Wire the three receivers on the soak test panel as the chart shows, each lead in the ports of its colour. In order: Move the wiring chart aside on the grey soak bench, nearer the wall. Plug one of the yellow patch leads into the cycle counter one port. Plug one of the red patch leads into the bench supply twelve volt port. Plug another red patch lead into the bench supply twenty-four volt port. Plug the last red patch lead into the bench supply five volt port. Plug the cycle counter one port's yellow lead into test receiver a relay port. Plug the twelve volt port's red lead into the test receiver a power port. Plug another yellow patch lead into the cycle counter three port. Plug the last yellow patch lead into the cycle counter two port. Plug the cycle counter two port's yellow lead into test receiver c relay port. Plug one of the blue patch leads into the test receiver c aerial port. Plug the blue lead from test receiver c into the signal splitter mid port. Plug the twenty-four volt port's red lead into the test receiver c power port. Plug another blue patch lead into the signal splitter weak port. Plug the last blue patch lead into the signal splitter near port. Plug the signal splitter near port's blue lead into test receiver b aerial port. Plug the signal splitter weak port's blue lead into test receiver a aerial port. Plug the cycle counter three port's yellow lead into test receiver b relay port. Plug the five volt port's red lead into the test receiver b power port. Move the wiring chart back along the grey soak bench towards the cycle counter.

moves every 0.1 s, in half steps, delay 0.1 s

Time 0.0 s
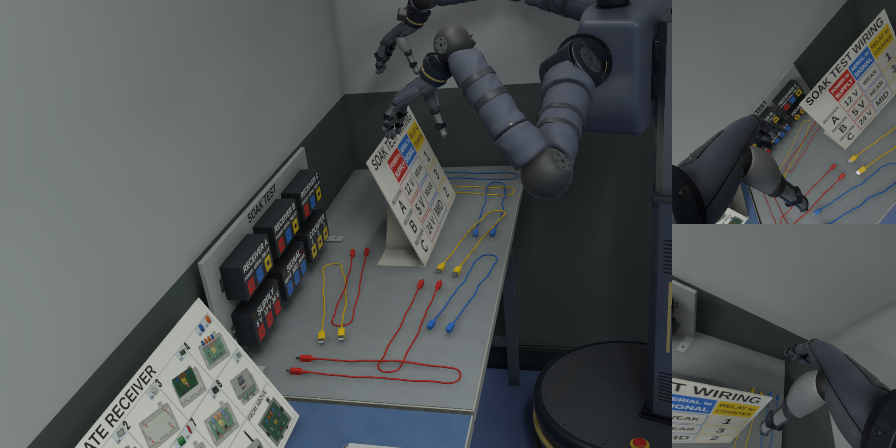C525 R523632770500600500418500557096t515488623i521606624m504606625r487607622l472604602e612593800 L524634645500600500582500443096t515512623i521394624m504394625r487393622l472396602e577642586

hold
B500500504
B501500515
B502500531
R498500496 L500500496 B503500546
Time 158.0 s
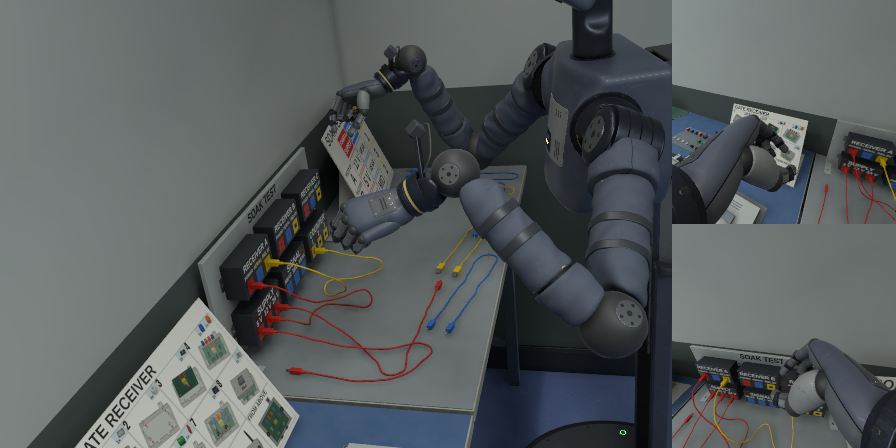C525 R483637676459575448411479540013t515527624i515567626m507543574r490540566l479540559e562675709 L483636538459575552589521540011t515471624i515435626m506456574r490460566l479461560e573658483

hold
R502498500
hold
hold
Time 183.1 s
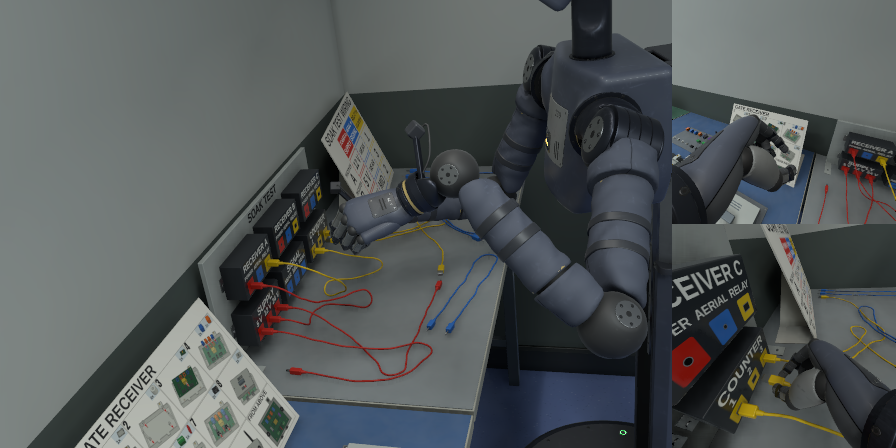C525 R469716696437574523534500594001t516536624i515561626m506545563r490543556l478542551e568693679 L483636538459575552589521540011t515471624i515435626m506456574r490460566l479461560e573658483

Rt501510497i502488496
hold
Ri502488496
hold
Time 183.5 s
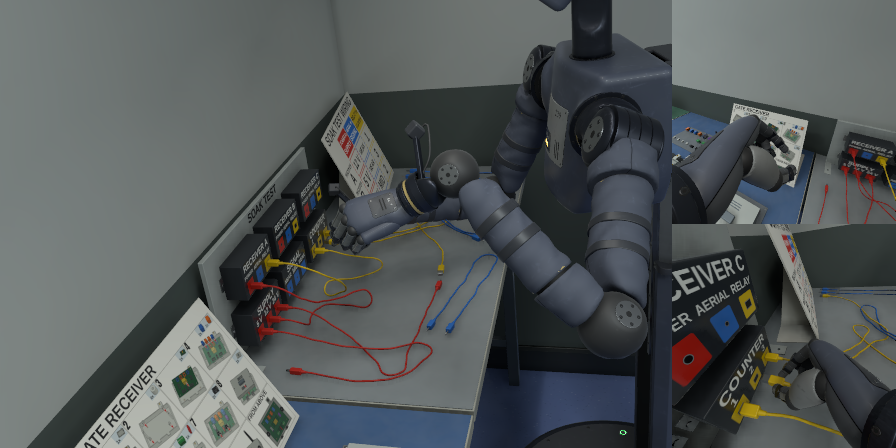C525 R468717697437574523534500594002t516536624i516561626m506545563r490543556l478542551e568692679 L483636538459575552589521540011t515471624i515435626m506456574r490460566l479461560e573658483

hold
hold
hold
R494500501
R487500500
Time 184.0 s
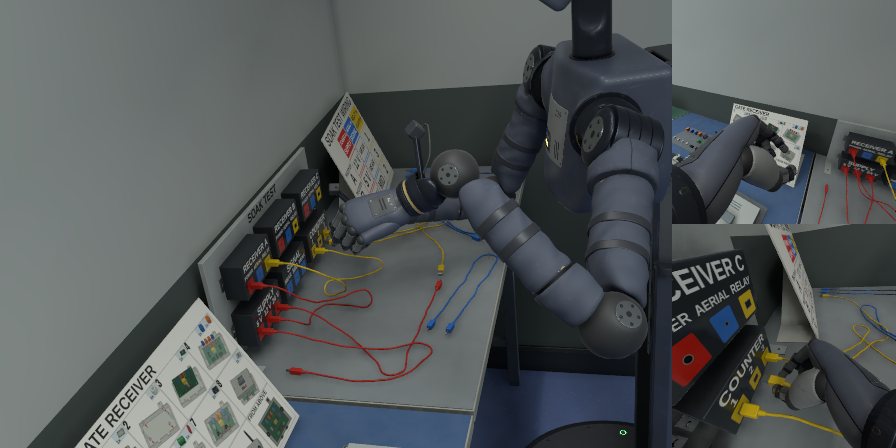C525 R468717697437574523534500594002t516536624i516561626m506545563r490543556l478542551e568692679 L483636538459575552589521540011t515471624i515435626m506456574r490460566l479461560e573658483

R485498501
R487500502
R492500502
R495500503
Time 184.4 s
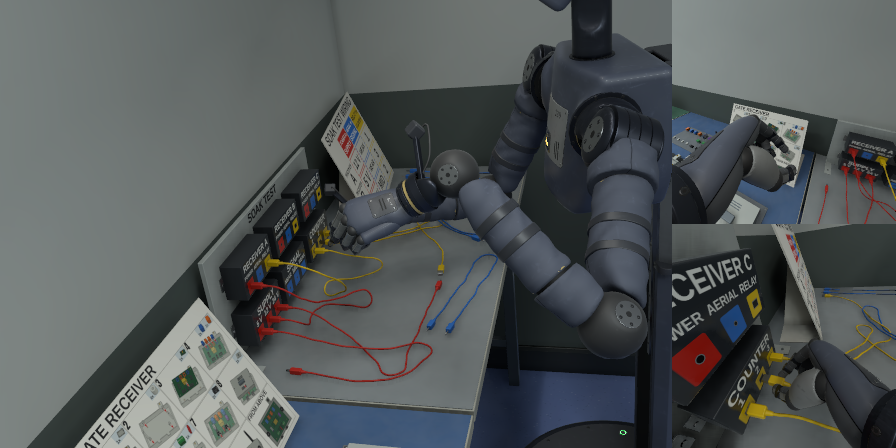C525 R466717697437574523534500594002t516536624i516561626m506545563r490543556l478542551e565691678 L483637538459575552589521540011t515471624i515435626m506456574r490460566l479461560e573658483

R495498503
R495500503
hold
R496500502t502513495i502486495
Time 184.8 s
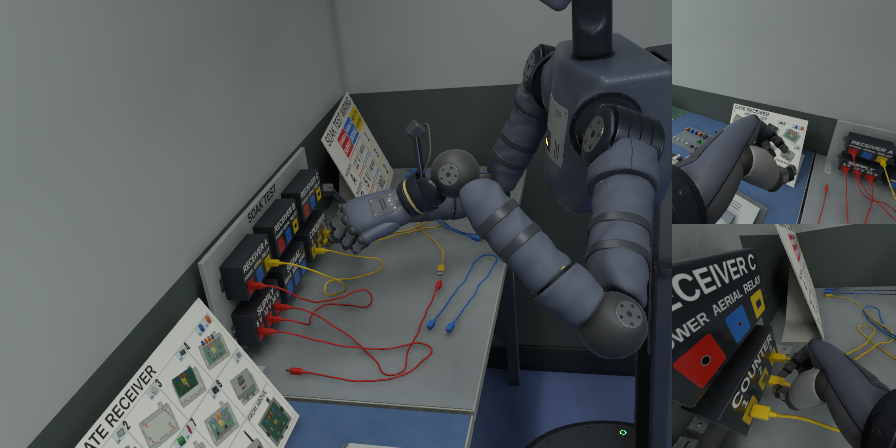C525 R465717697437574523534500594002t516536624i515561626m507545563r490543556l478542551e564691678 L483636538459575552589521540011t515471624i515435626m506456574r490460566l479461560e573658483

Rt503516494i503484494
Rt503518493i503481493
Rt503523490i504477490
R496500502500498500500t504529486i506471486
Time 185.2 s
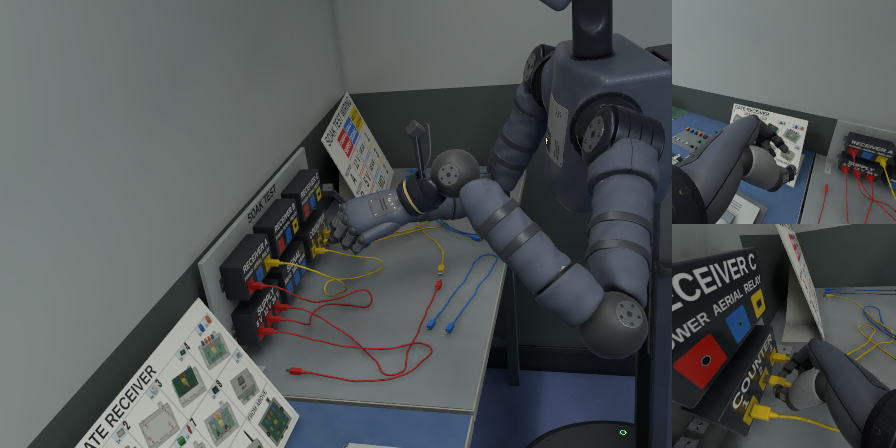C525 R465717697437574523534500594001t516536624i515560625m507545563r490543556l478542551e564691678 L483636538459575552589521540011t515471624i515435626m506456574r490460566l479461560e573658483

R495500504500496500500i505470486
R492500502t504528487i502469484
R490502503498500501500t506528487i506470485
R487502502498502501500
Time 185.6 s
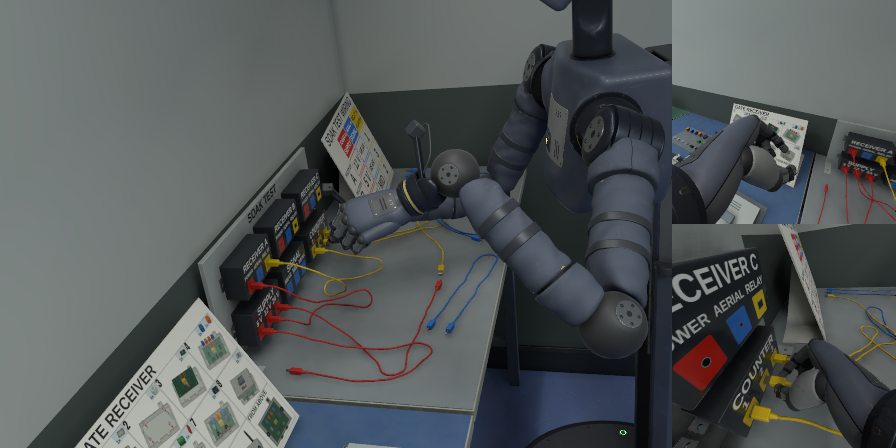C525 R464717698437574522533500595000t514537623i516560625m506545563r490543556l478542551e564691678 L483636538459575552589521540011t515471624i515435626m506456574r490460566l479461560e573658483

R487502502498504501500
R487500502498506501500
R484500503
R485502505498500501500
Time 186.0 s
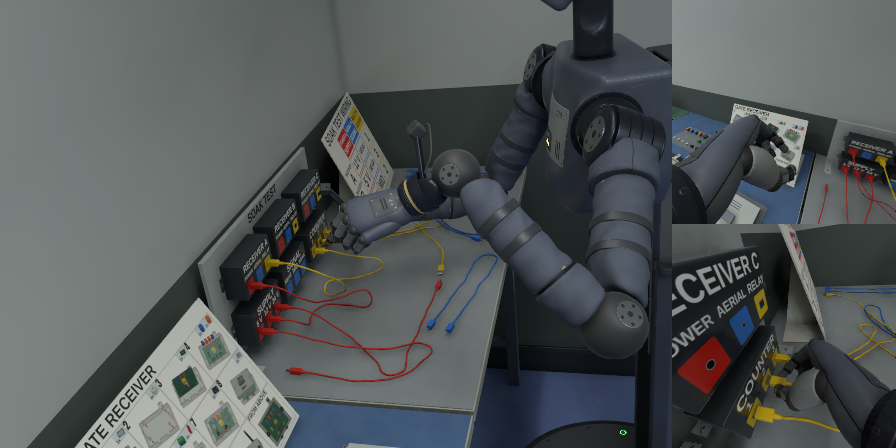C525 R463717698437574522535501594000t514537624i515560625m506545563r490543556l478542551e562690677 L484636538459575552589521540011t515471624i515435626m506456574r490460566l479461560e573658483

R487500504498496501500
R486500503498502501500
R482502500501512502500t509528487i506470486
R481504498501512502500
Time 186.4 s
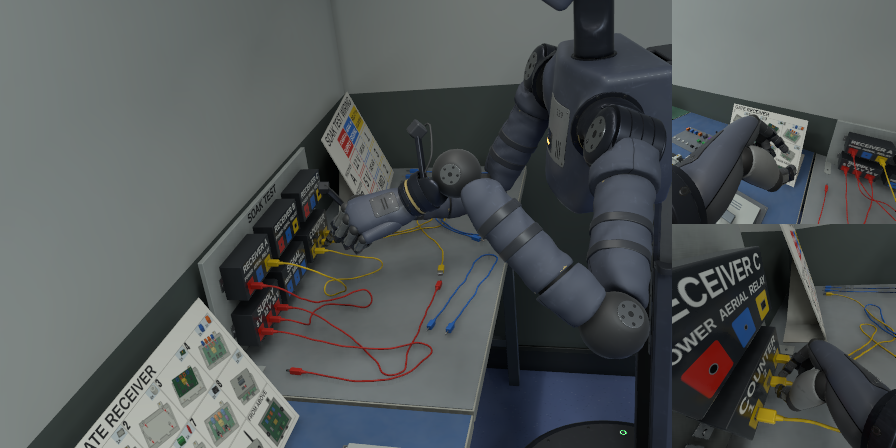C525 R463717698438575523536502593000t513537623i515560625m506545563r490543556l478542551e561690677 L484636538459575552589521540011t515471624i515435626m506456574r490460566l479461560e573658483

R482506500
R484506503500494500500e497496513
R486504507500484500500t506527487i506469485e507498532
R488504508500490500500e503496530
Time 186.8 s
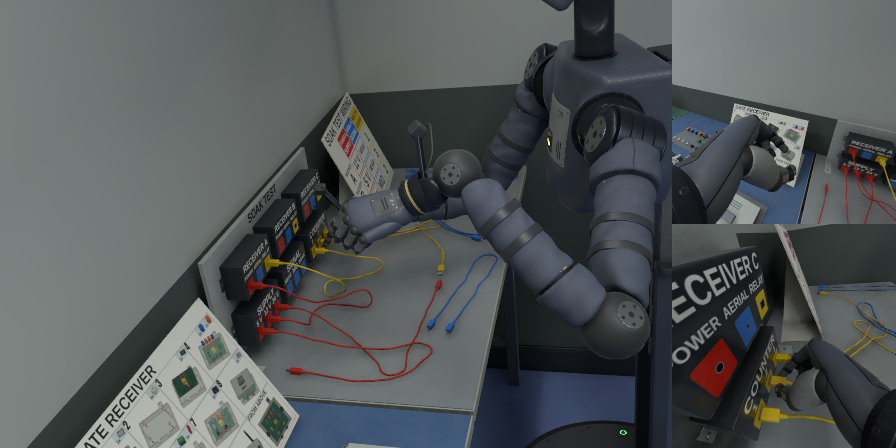C525 R462717698438574526540502591000t514538623i515561626m506545563r490543556l478542551e559689676 L484636538459575552589521540011t515471624i515435626m506456574r490460566l479461560e573658483

R488502504498502501500e491492513
Re486492503
R487502502
hold
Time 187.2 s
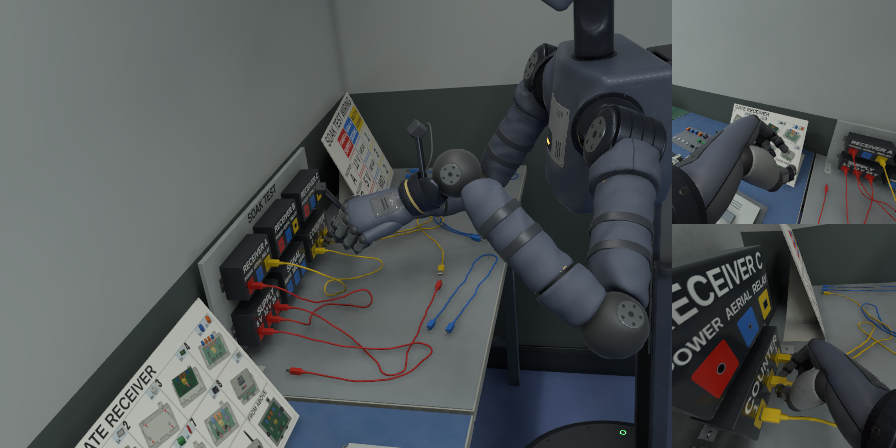C525 R461717698438575524539502592000t513538623i515561626m506545563r490543556l478542551e559688679 L484636538459575552589521540011t515471624i515435626m506456574r490460566l479461560e573658483

R490502503501498502500
hold
hold
R498502501
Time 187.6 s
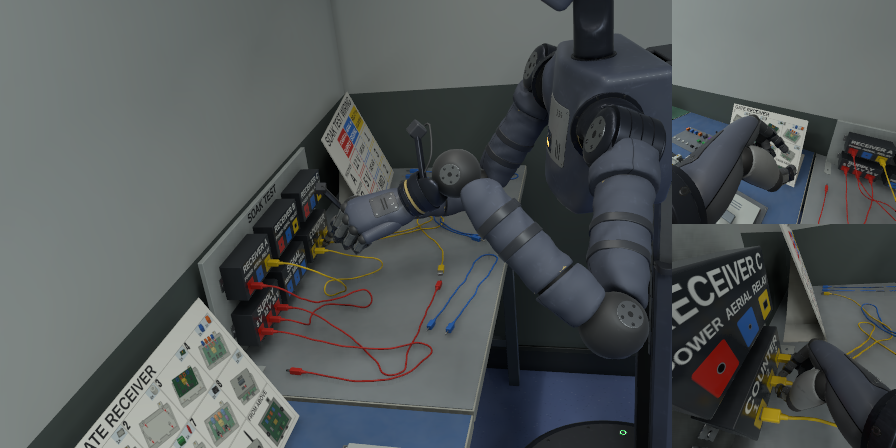C525 R461716698438574524538502592000t513538623i515561626m506545563r490543556l478542551e559688680 L484636538459575552589521540011t515471624i515435626m506456574r490460566l479461560e573658483

R506500499
R504500500500500500500
R500500500t503522491i504476490
Rt501508498i501492498
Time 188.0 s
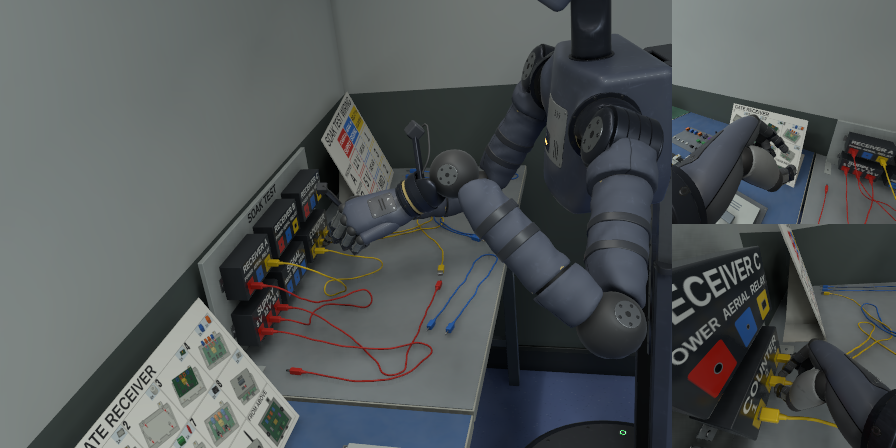C525 R462717698437574524538502592000t514537623i516561626m506545563r490543556l478542551e560689680 L483637538459575552589521540011t515471624i515435626m506456574r490460566l479461560e573658483

Rt500499500i500501500
Rt499498500i499502500
Rt500497499i500503499
Rt500496500i500503500
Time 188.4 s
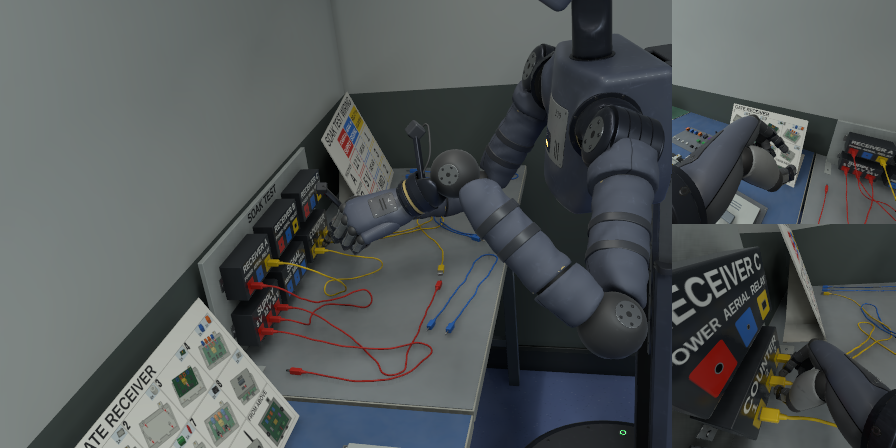C525 R462716698437574524538502592004t514535624i516563626m506545563r490543556l478542551e560689680 L483636538459575552589521540011t515471624i515435626m506456574r490460566l479461560e573658483

Rt501493500i500505499m500499505r500498504l500500503
Rt501494501i499502500m500499506r500499503l500499503
Rm500500507r500498507l501498506
Rm500500503r500499504l500498504
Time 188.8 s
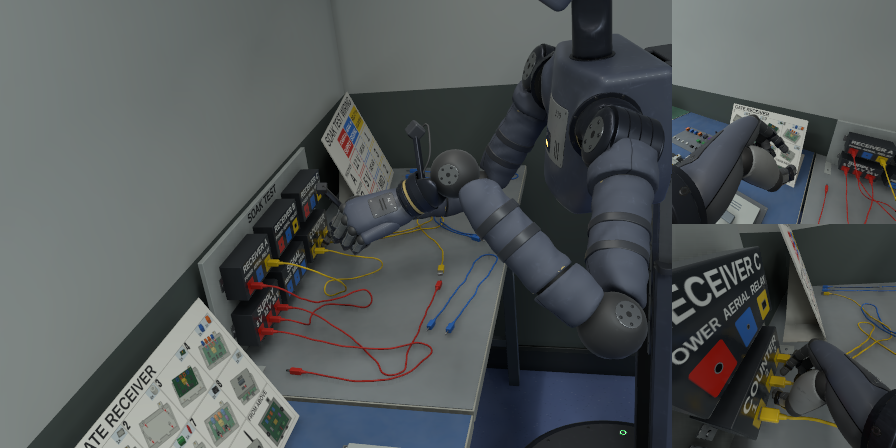C525 R462716698437574524538502592012t514528624i515567625m507544567r490542559l478541554e560689680 L483636538459575552589521540011t515471624i515435626m506456574r490460566l479461560e573658483

Rm500500502r499500504l500500503
Rm500500502r500500502l500500502
Rr500500502
R502496499t500499500m500500502
R512478496m500500502r500499501l500500501
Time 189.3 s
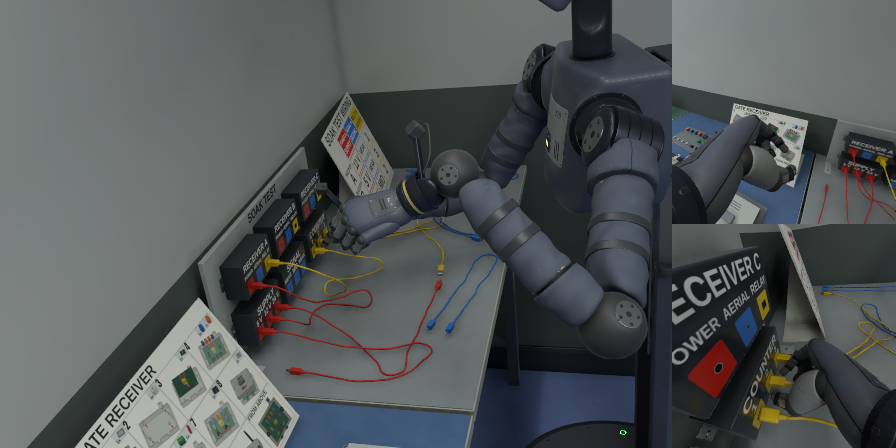C525 R462716698437574524538502592013t514527624i515567625m507544571r490541564l478539558e560689680 L483636538459575552589521540011t515471624i515435626m506456574r490460566l479461560e573658483

R522456496m500500502r500499501
R534434501m500500502r500499501
R544418512500502500500e516500528
R548420534
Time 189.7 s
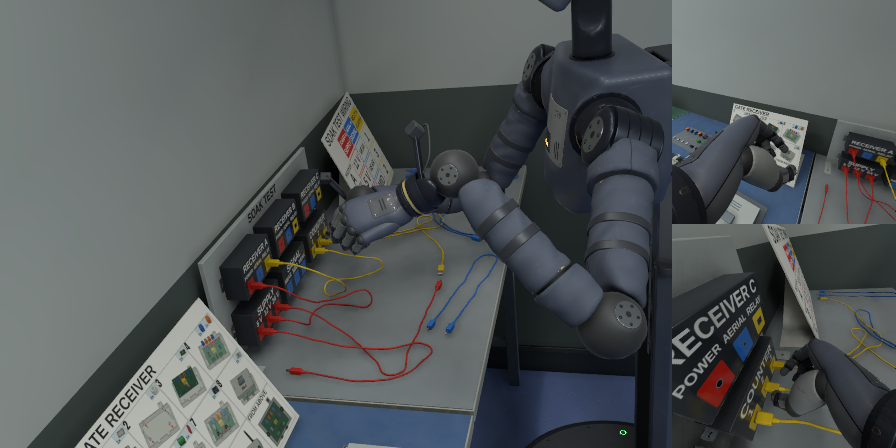C525 R466708698437574524538502592014t514526624i515567625m507543573r490540565l478539559e563690681 L483637538459575552589521540011t515471624i515435626m506456574r490460566l479461560e573658483

R549428554500504500500
R547436568
R548444575
R549454581502502499500e533490557
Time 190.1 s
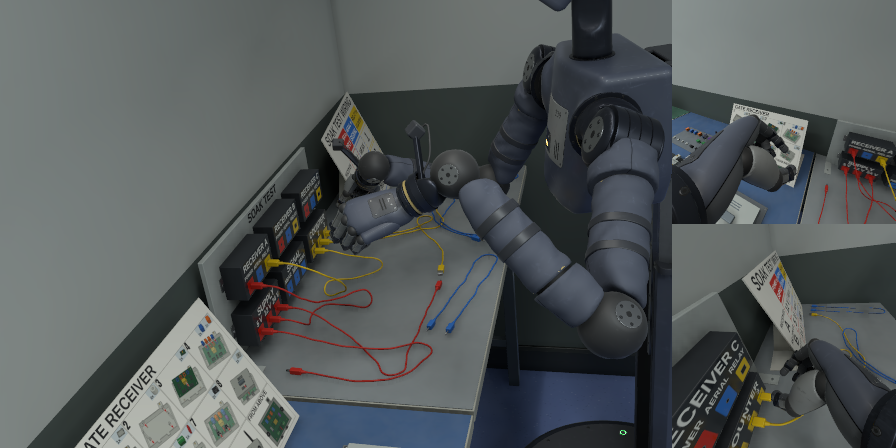C525 R477692708438574525540503592014t514526624i515567625m507543574r490540566l478539559e567689690 L483636538459575552589521540011t515471624i515435626m506456574r490460566l479461560e573658483

R552468584502504499500e542488558
R551486586e552490552
R552502588500502500500e562494545
R554516587e569496540
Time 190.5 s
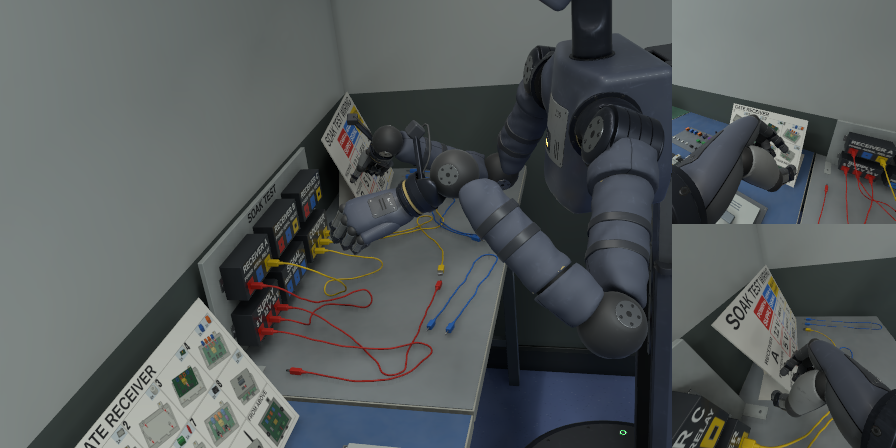C525 R487685725438574526541502591014t514526624i515567625m507543574r490540566l478539559e577687702 L483636538459575552589521540011t515471624i515435626m506456574r490460566l479461560e573658483

R554524587502504499500e570494533
R553530585e569494526
R552534584e567492523
R552534584500502500500e565490519
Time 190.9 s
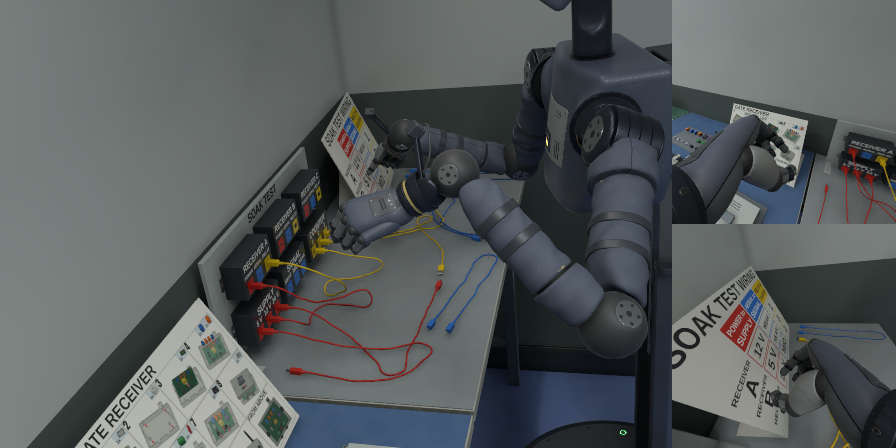C525 R499690744439574528543501590014t514526624i515567625m507543574r490540566l478539559e591686709 L483636538459575552589521540011t515471624i515435626m506456574r490460566l479461560e573658483

R553534585500504500500e559488516
R553534585e554488514
R550534584502502499500e549488514
R550532584502504499500e544486512
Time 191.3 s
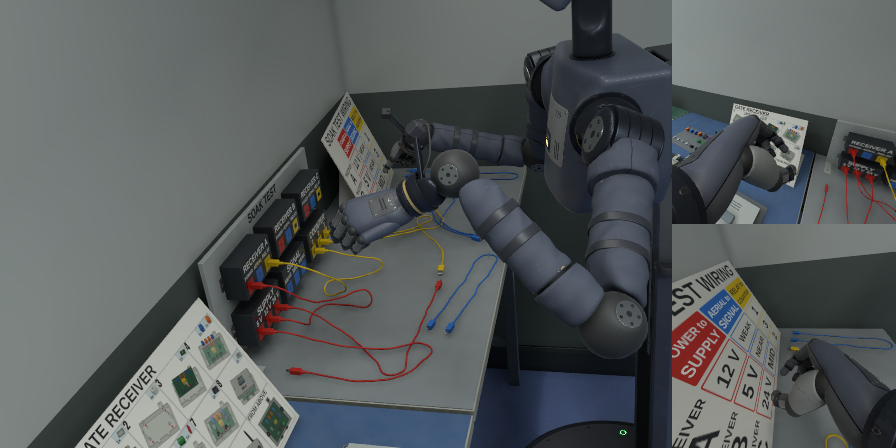C525 R510697762440574528544502590014t514526624i515567625m507543574r490540566l478539559e605683713 L483636538459575552589521540011t515471624i515435626m506456574r490460566l479461560e573658483

R552532584e538484510
R552532584e536484509
R553534585502502499500e529486510
R552534584502504499500e523486511
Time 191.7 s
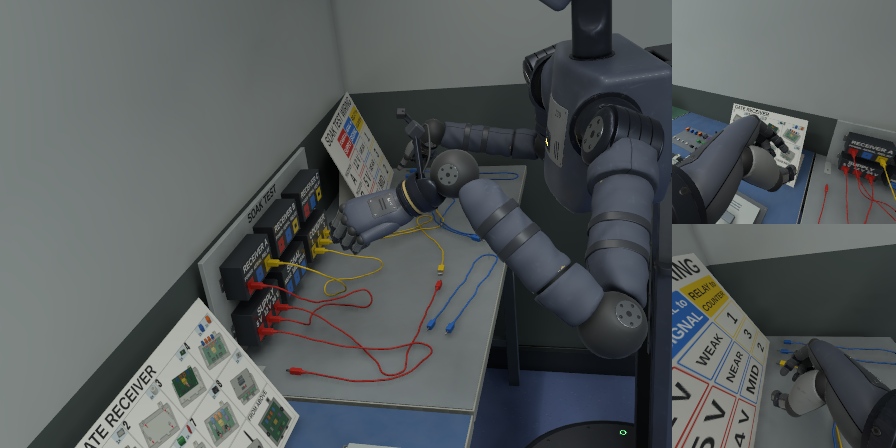C525 R521704781440575530546501589014t514526624i515567625m507543574r490540566l478539559e613680715 L483636538459575552589521540011t515471624i515435626m506456574r490460566l479461560e573658483

R549538581e514488511
R537542566e505492506
R525548546e495498503
R510544524e487504497
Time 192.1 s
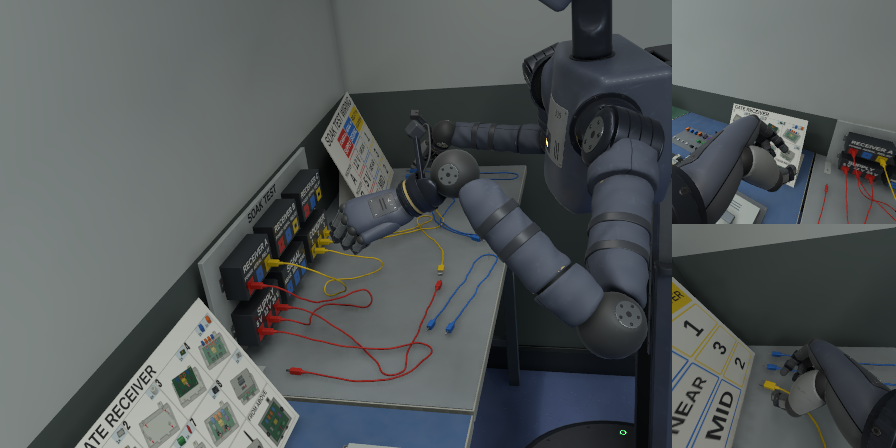C525 R531713797441575531547500588014t514526624i515567625m507543574r490540566l478539559e616677718 L483636538459575552589521540011t515471624i515435626m506456574r490460566l479461560e573658483

R500538509e486508494
R496522500e489508496
Re496504497
hold
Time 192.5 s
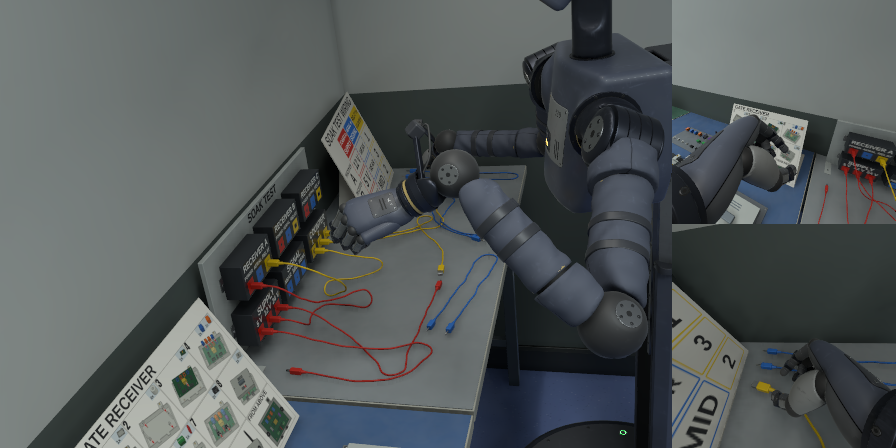C525 R532721801441575531547500588014t514526624i515567625m507543574r490540566l478539559e614678717 L483637538459575552589521540011t515471624i515435626m506456574r490460566l479461560e573658483

hold
R488502508500502500500
R474508515
R467522519500502500500
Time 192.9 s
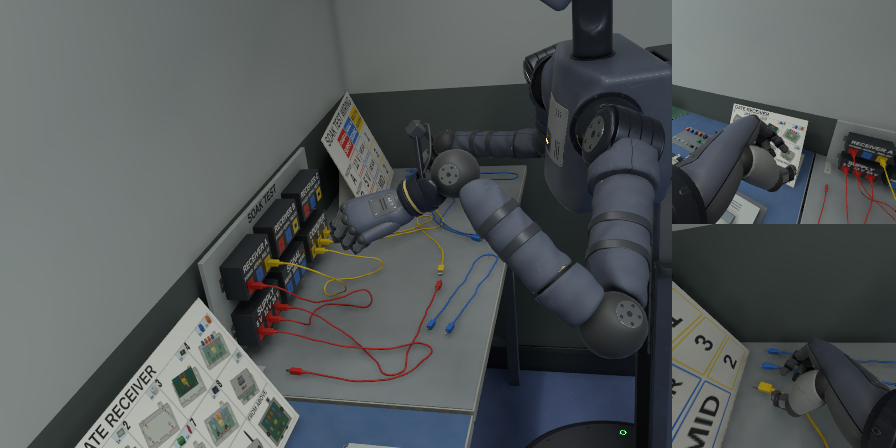C525 R530721802441574532548500588014t514526624i515567625m507543574r490540566l478539559e613679717 L484636538459575552589521540011t515471624i515435626m506456574r490460566l479461560e573658483

R469536515500502500500
R480534510
R493528504500502500500
R500520500e493502499
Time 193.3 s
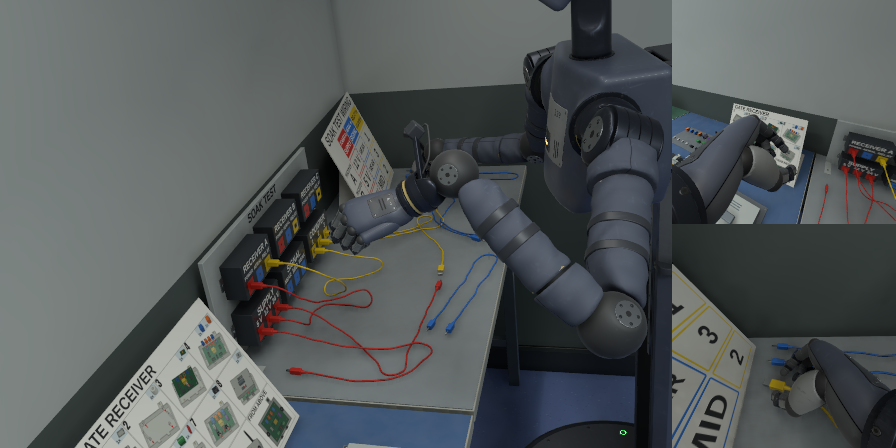C525 R525727805442574532549500587014t514526624i515567625m507543574r490540566l478539559e603680717 L483637538459575552589521540011t515471624i515435626m506456574r490460566l479461560e573658483

R502512499e498500501
hold
R500506500i500501500
hold
Rt499505500i500495500
hold
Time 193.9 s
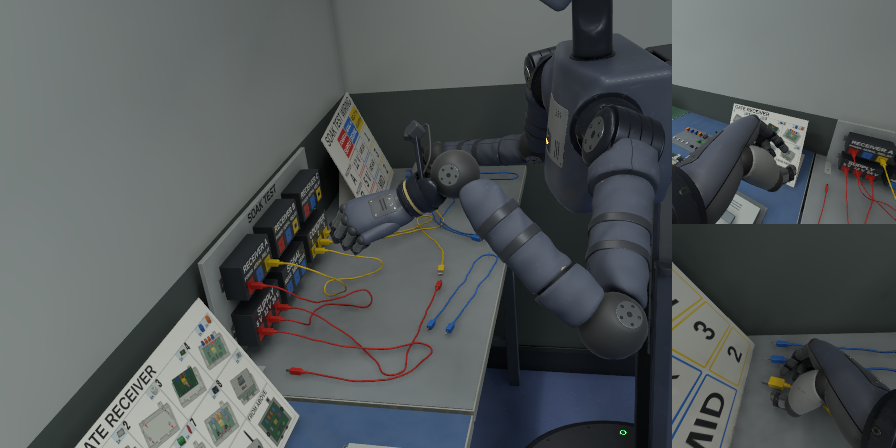C525 R525729805441574533549500587014t516526624i515567625m507543574r490540566l478539559e602680717 L483636538459575552589521540011t515471624i515435626m506456574r490460566l479461560e573658483

Ri500494500
Rt500505500i501493500
Ri501493500
Rt499505500i501492499
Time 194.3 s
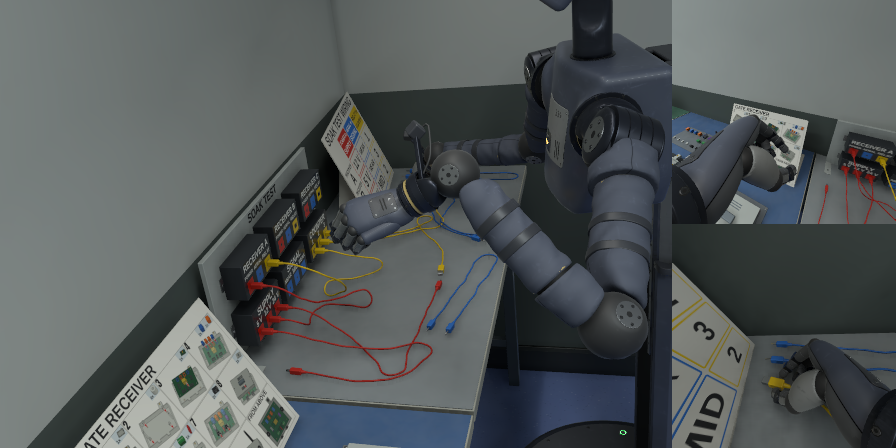C525 R525729805442574533549500587008t516530624i515563626m507543574r490540566l478539559e602680717 L483636538459575552589521540011t515471624i515435626m506456574r490460566l479461560e573658483

Rt499503500i500495499
Rt500509497i502489496m500500499r500500499l501500499
Rt500518493i503481492m500500497r500500497l501500498
Rt501525490i504475489l501500497
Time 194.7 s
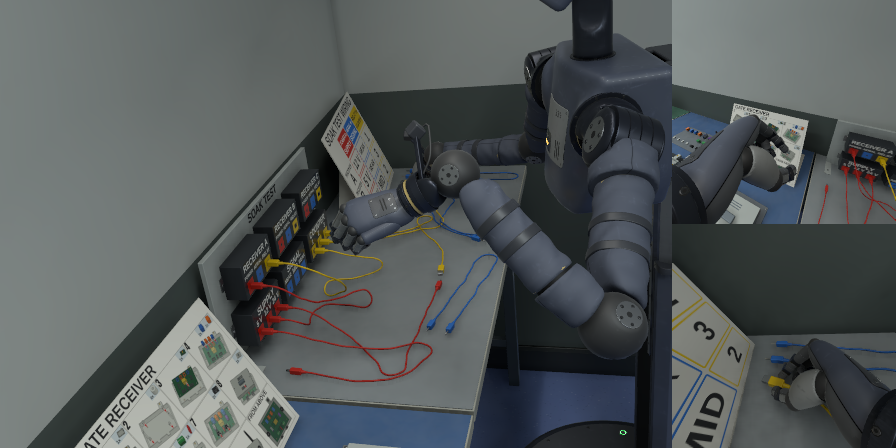C525 R525729805441574533549500587003t516533625i516559626m507543574r490540566l478539559e602680717 L483636538459575552589521540011t515471624i515435626m506456574r490460566l479461560e573658483

Rm500500497r500500497
Rt501524491m500500497r500500497l500500498
Rm500500497r500500497l500500498
Rm500500497r500500497l500501498
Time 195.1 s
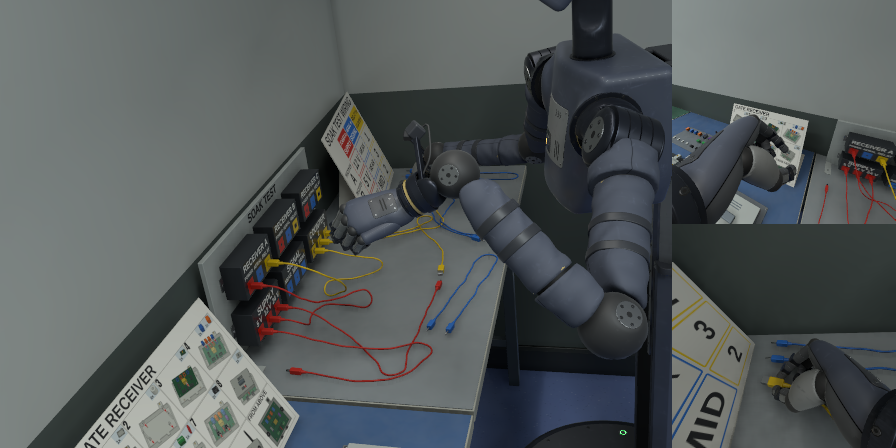C525 R525729805441574533549500587002t516533624i518557626m507544570r490540562l479540556e602680717 L483637538459575552589521540011t515471624i515435626m506456574r490460566l479461560e573658483

hold
R503496501m500500497r500501497l500501498
R505478497
R509448496t503521492i502480491m500500497l500501498
